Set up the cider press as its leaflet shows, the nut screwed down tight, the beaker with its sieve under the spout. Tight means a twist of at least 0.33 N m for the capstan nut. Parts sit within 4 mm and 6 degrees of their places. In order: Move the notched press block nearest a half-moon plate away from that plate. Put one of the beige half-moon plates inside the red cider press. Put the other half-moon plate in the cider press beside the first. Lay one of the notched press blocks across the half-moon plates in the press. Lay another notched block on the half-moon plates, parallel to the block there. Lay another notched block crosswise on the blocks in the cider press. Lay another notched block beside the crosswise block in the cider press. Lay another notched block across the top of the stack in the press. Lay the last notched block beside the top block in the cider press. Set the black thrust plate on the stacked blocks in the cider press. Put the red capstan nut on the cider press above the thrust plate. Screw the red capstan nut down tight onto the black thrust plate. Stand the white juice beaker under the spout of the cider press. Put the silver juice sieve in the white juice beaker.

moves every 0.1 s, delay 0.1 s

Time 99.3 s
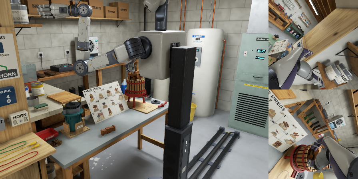C518 R493602694518596523424499565041t515519624i524575625m507574626r490540566l479539560e579589667 L382477557421500562562499579096t515512623i521394624m504394625r487393622l472396602e430560546

R481527448492502507500e490522477
R481528449492501507500e493521476
R481529449492501507500e494521473
R481531449491502508500
R482532449491502508500
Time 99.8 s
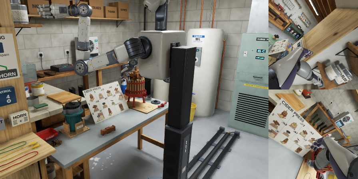C518 R484616668507599509426499568041t515519624i524575625m507574626r490540566l479539560e576599656 L382477557421500562562499579096t515512623i521394624m504394625r487393622l472396602e430560546

R483532450491502508500
R483532450491501508500
R482533450492501508500
R482534450492502508500
R483535451492502508500e503511468
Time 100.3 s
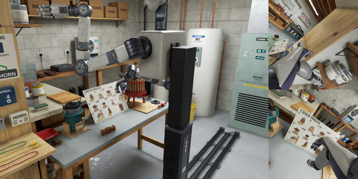C518 R473635638492599492429500570041t515519624i524575625m507574626r490540566l479539560e575611633 L382477557421500562562499579096t515512623i521394624m504394625r487393622l472396602e430560546

R484536452492501508500e503509469
R484537453493501508500e501506480
R484539453493502508500e498504483
R484540456493502507500e496504477
R485542458494501507500e495505471
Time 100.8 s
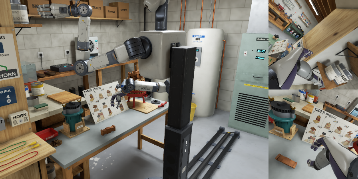C518 R465654614479596480431500572041t515519624i524575625m507574626r490540566l479539560e575613623 L382477557421500562562499579096t515512623i521394624m504394625r487393622l472396602e430560546

R487545462495501506500e494504471
R490547469495501505500e492502474
R494541482497501504500e493501483
R498532494
R500518500499500501500
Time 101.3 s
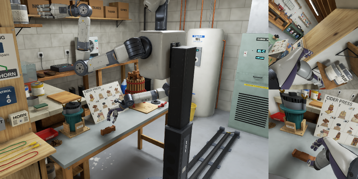C518 R460676598471592472432500573041t515519624i524575625m507574626r490540566l479539560e572615610 L382477557421500562562499579096t515512623i521394624m504394625r487393622l472396602e430560546

hold
R500500501
hold
R500502500
R500509501
R500517502
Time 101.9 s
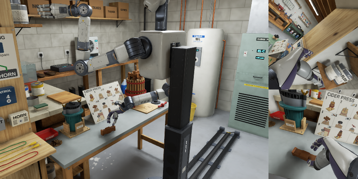C518 R460680598470591472432500573041t515519624i524575625m507574626r490540566l479539560e570615609 L382477557421500562562499579096t515512623i521394624m504394625r487393622l472396602e430560546

R499520501
R500518500t500504500i500496500m500497500
R500514500501501500500t500506500i499497500m500496499
R500510500t500503500i500497500m500497500
R500505499500500500500t500508499i500496499m500495499r500500499l500500499
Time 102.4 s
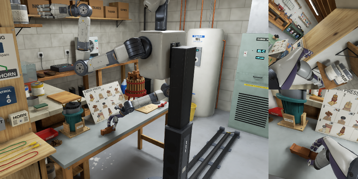C518 R460688599470591472432500573035t515522624i524572625m507572625r490540566l479539560e568615607 L382477557421500562562499579096t515512623i521394624m504394625r487393622l472396602e430560546

Rt500499500i500499500m499500500r500500501l500499500
Rm500501500r500500501
Rt499502500i500497500m500496500
Ri500495500m500496500
Rt500504500m500495500l500501500
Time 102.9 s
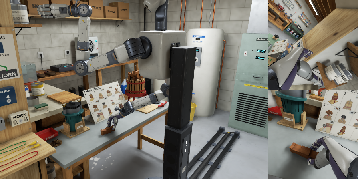C518 R460689598470591472432500573028t515525624i524569625m506568625r490540566l479538560e567615606 L382477557421500562562499579096t515512623i521394624m504394625r487393622l472396602e430560546

Rt500499500i500496500m500501500
Rt501504499i500498499m500498499r500500499
Rt501514496i499495498m500494497r500500497l500500498
Rt502523493i499491497m499489496
Rt502523493i499490497r500500497l501500497
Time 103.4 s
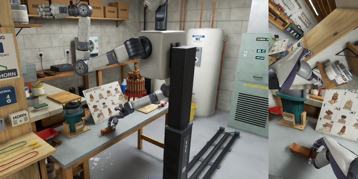C518 R460690598470591472432500573024t515527624i524566625m506566625r490540564l478539558e567615606 L382477557421500562562499579096t515512623i521394624m504394625r487393622l472396602e430560546

Ri499489497m499489496r500500497
Rm500489496r500500497l501501498
Rr500500497l501501498
Rr500500497l500500498
Ri498490497l500500498
R500498500r500501497l500500498
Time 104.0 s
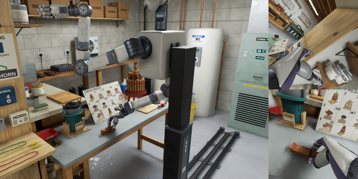C518 R460690598470591472432500573023t515528624i524566625m506566625r490540559l479540554e567615606 L382477557421500562562499579096t515512623i521394624m504394625r487393622l472396602e430560546

R500486501
R500472503l500501498e510500510
R501459511e513500518
R503452522r499501499e514499525
R504452533e513498531
